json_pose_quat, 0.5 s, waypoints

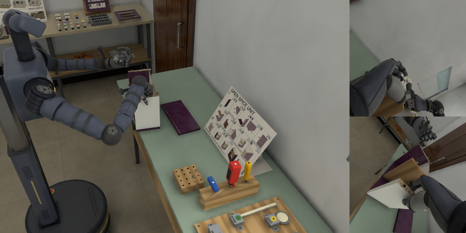R 572 -96 1062, 26 -5 -96, 19 98 0, 9, tips 15 35 124, 23 59 125, 7 60 125, -9 41 58, -21 41 53. L 549 188 1176, 12 -94 33, -99 -14 -5, 11, tips 18 -29 106, 18 -66 108, 6 -43 74, -9 -40 66, -22 -40 59. Base. Camera 164 -1445 2086, 31 72 -63, 92 -39 1
{"right": {"position": [0.572, -0.096, 1.062], "rotation": [0.132, 0.094, 0.987, -0.012], "gripper": 0.009, "thumb": [0.015, 0.035, 0.124], "index": [0.023, 0.059, 0.125], "middle": [0.007, 0.060, 0.125], "ring": [-0.009, 0.041, 0.058], "little": [-0.021, 0.041, 0.053]}, "left": {"position": [0.549, 0.188, 1.176], "rotation": [0.523, 0.425, -0.392, 0.626], "gripper": 0.011, "thumb": [0.018, -0.029, 0.106], "index": [0.018, -0.066, 0.108], "middle": [0.006, -0.043, 0.074], "ring": [-0.009, -0.040, 0.066], "little": [-0.022, -0.040, 0.059]}, "base": [0.000, 0.000, 0.000]}

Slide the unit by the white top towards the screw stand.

{"right": {"position": [0.572, -0.103, 1.063], "rotation": [0.130, 0.089, 0.987, -0.015], "gripper": 0.000, "thumb": [0.022, 0.082, 0.093], "index": [0.019, 0.034, 0.113], "middle": [0.004, 0.036, 0.111], "ring": [-0.010, 0.042, 0.057], "little": [-0.021, 0.042, 0.052]}, "left": {"index": [0.018, -0.065, 0.107]}}
